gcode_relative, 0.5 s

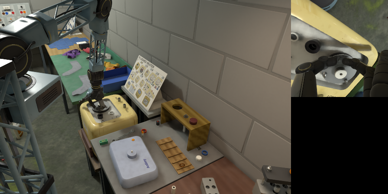R 676 -26 28, 5 14 -99, 35 93 14, 13, tips 0 -19 158, 30 122 159, 0 17 161, -30 125 157. Camera -456 -644 878, 83 19 -52, 23 -97 0

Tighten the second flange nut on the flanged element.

G91 G1 X0.1 Y-0.2 Z-0.5 A0.0 B0.0 C0.0 S2.5
M100 (thumb) 0.0 4.7 0.1
M100 (index) 0.0 -1.0 0.8
M100 (middle) 0.0 -6.1 0.0
